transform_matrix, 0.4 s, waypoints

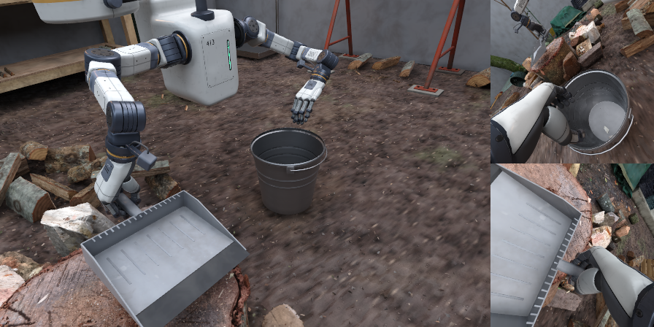R 382 -539 401, -12 37 -92, -22 -91 -34, 0, tips 16 49 121, 23 63 123, 4 60 120, -13 73 122, -20 35 85. L 343 164 340, -1 -11 -99, 0 99 -11, 60, tips 14 -9 124, 21 -84 125, 4 -85 126, -12 -85 122, -28 -87 109. Camera 955 -737 849, -60 58 -55, 72 69 -7
right matrix: 0.968 -0.222 -0.118 0.382 -0.164 -0.914 0.372 -0.539 -0.190 -0.340 -0.921 0.401; gripper: 0.000; thumb: 0.016 0.049 0.121; index: 0.023 0.063 0.123; middle: 0.004 0.060 0.120; ring: -0.013 0.073 0.122; little: -0.020 0.035 0.085
left matrix: -1.000 0.000 -0.008 0.343 0.001 0.994 -0.111 0.164 0.008 -0.111 -0.994 0.340; gripper: 0.060; thumb: 0.014 -0.009 0.124; index: 0.021 -0.084 0.125; middle: 0.004 -0.085 0.126; ring: -0.012 -0.085 0.122; little: -0.028 -0.087 0.109

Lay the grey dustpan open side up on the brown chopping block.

right matrix: 0.918 -0.389 0.079 0.352 -0.382 -0.809 0.447 -0.584 -0.110 -0.441 -0.891 0.355; thumb: 0.020 0.067 0.111; index: 0.021 0.049 0.118; middle: 0.005 0.052 0.116; little: -0.020 0.038 0.088
left matrix: -1.000 0.000 -0.007 0.343 0.001 0.994 -0.114 0.162 0.007 -0.114 -0.993 0.340
